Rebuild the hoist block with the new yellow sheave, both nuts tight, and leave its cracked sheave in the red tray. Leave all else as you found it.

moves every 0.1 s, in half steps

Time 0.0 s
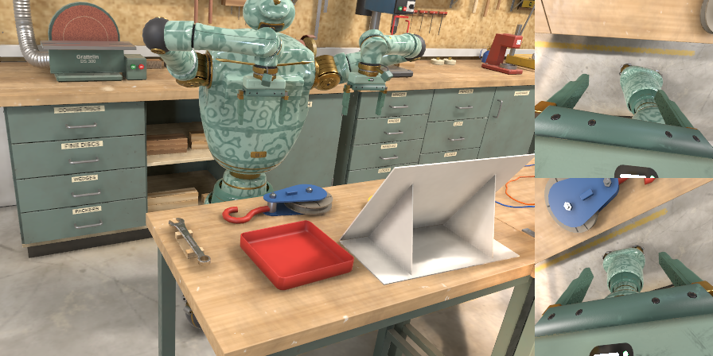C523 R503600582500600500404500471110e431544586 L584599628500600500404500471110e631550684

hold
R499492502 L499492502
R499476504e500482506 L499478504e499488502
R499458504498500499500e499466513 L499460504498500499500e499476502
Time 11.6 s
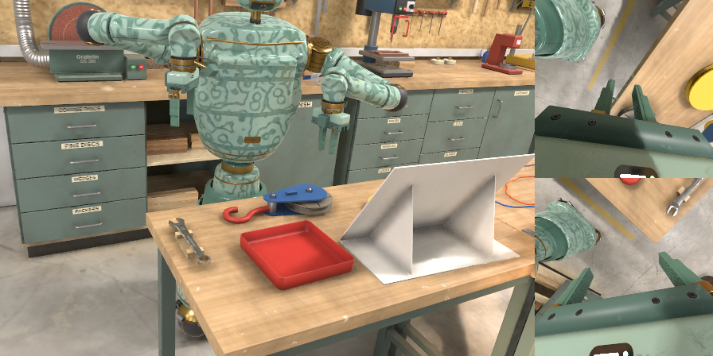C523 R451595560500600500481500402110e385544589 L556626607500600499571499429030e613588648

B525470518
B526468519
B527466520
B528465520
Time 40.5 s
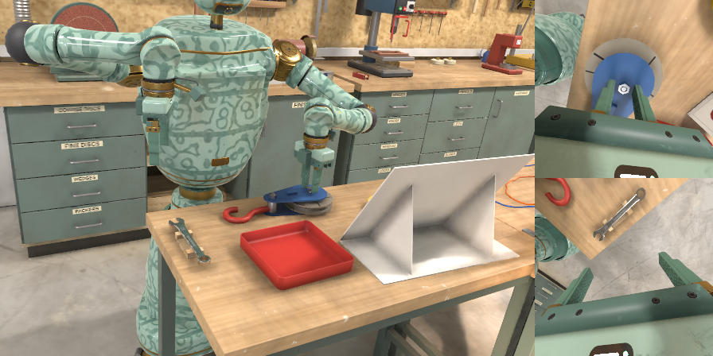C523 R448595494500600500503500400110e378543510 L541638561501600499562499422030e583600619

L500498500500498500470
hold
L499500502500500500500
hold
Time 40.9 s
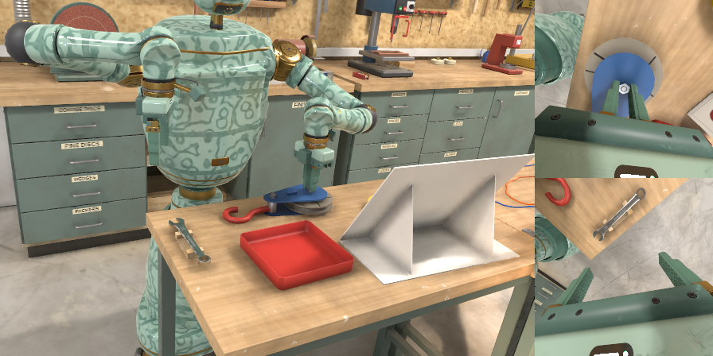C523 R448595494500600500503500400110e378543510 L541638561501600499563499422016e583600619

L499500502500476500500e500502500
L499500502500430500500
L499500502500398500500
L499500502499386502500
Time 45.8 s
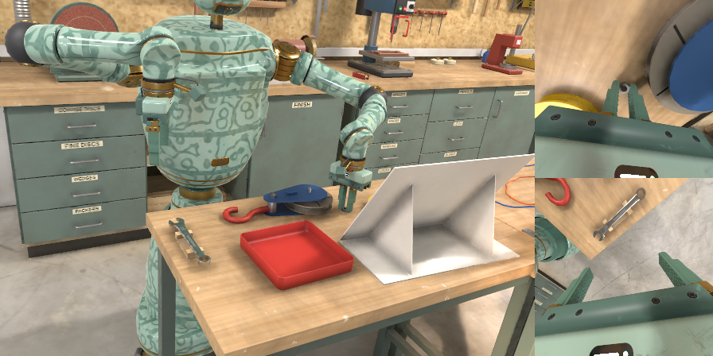C523 R448595494500600500503500400110e378544510 L568651558501600500427501568016e591587627

hold
hold
L499498502
L499492502500502500500
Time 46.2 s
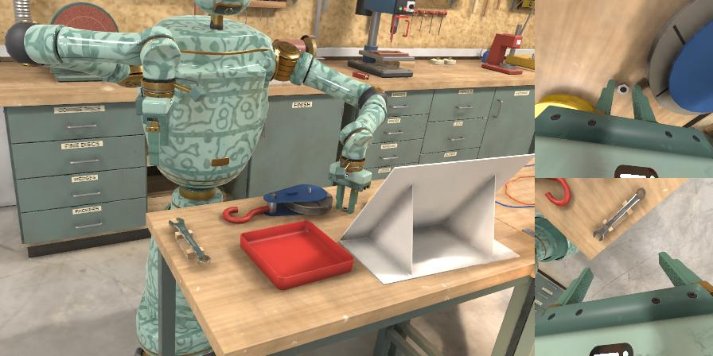C523 R448595494500600500503500400110e378544510 L568651558501600500427501568029e591587627

L496470500500518500500
L490446498500538500500
L484434496500560500500e504482495
L480438497500574500500
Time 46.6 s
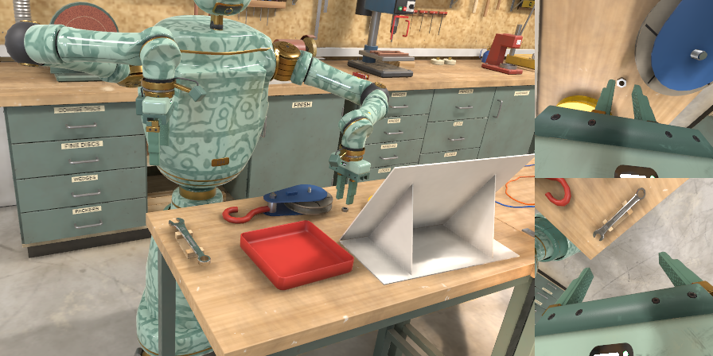C523 R448595494500600500503500400110e378544510 L566642557501600499447501585029e592583626

L472450495502582501500
L464458494503584499500
L454466491501586498500
L450476491500584500500
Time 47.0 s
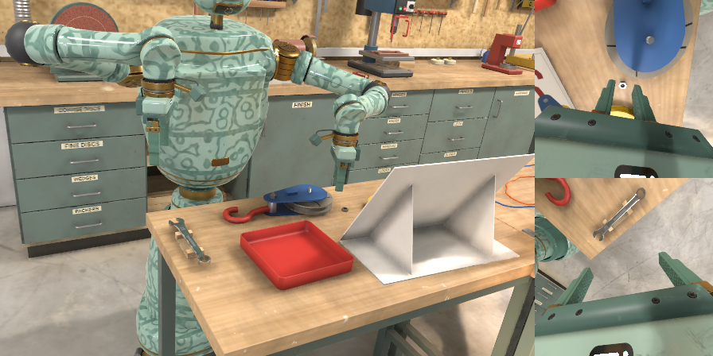C523 R448595494500600500503500400110e378544510 L558633556501600499505501600029e591581622

L443482491500584500500
L440488490500584500500
L438490489502584501500
L436492488502584501500
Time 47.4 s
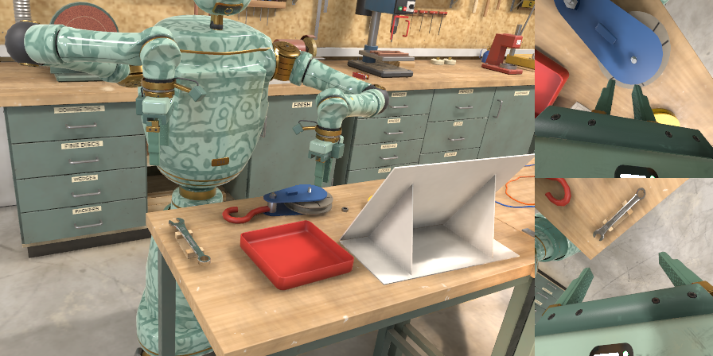C523 R448595494500600500503500400110e378543510 L546630554501600500563500578029e588583613

L436490488500584500500e475520454
L436492488500584500500e471520452
L438492489500584500500e469520454
L438492489500584500500e467518453
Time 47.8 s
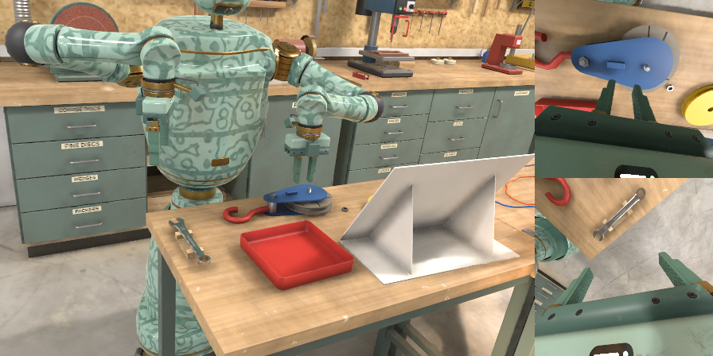C523 R448595494500600500503500400110e378543510 L533628551501600500596499527029e582587603

L436490488500584500500e464518454
L436490488500584500500e460516453
L436492488500584500500e457516456
L442494490500578500500e458516460
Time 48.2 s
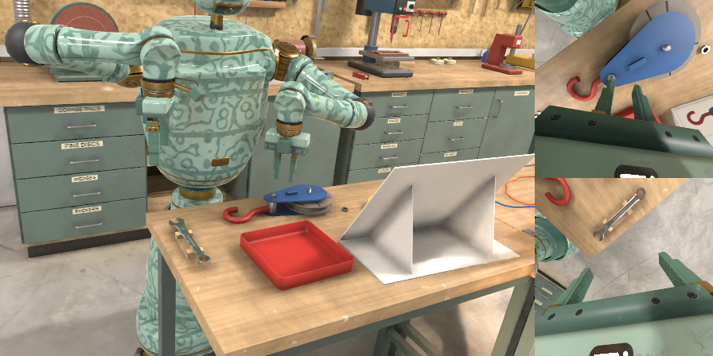C523 R448595494500600500503500400110e378544510 L519626549501600500594499465029e574590593

L464494494500548500500e473512475
L486498499500518500500e490506492
hold
hold
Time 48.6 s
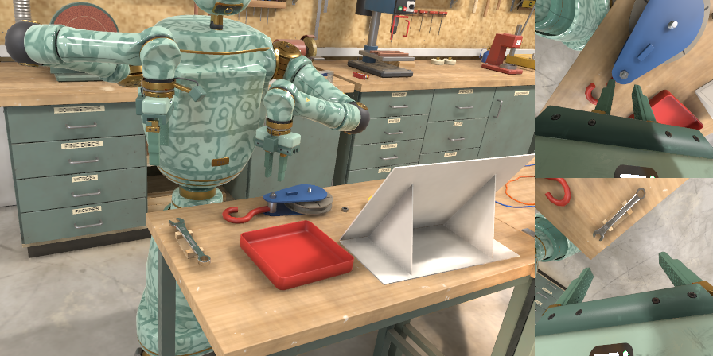C523 R448595494500600500503500400110e378543510 L514626548501600500584499445029e570592590

L502534501
L502566501500500500500
L502568501
L502548501
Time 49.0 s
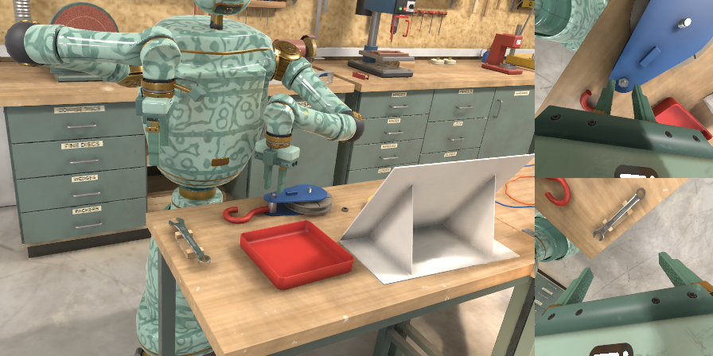C523 R449595494500600500503500400110e378543510 L515636547501600500584499445029e568601593

L499526502
L499510502
hold
hold
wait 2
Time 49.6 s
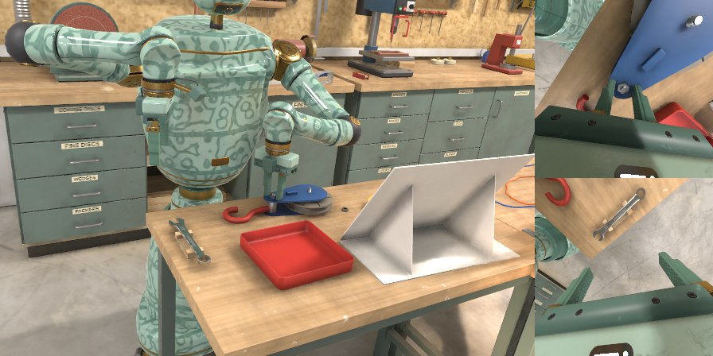C523 R448595494500600500503500400110e378543510 L515640548501600500584499445029e567604595

L500498500500500500471
hold
hold
hold
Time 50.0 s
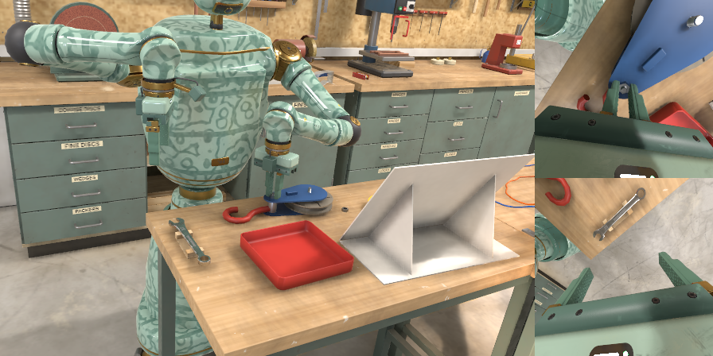C523 R448595494500600500503500400110e378543510 L515640548501600500584499445016e567604595

L502498501500476500500e502500501
L500498500498430499500
L500498500498396499500
L500498500499386502500e516470493
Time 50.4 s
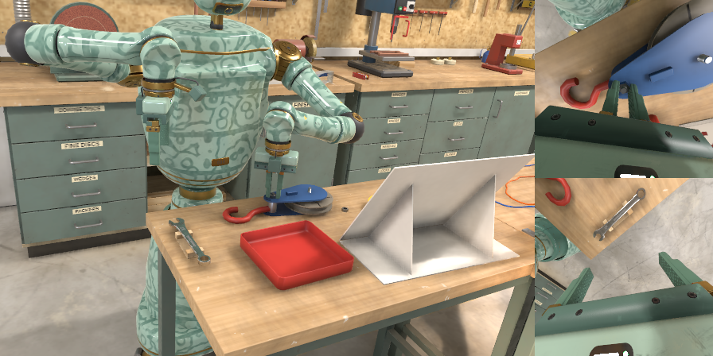C523 R449595494500600500503500400110e378543510 L515640548501600499600499496016e569601594

L500498500499384502500
L500498500500384500500
L500498500500384500500e509472493
L500498500500384500500
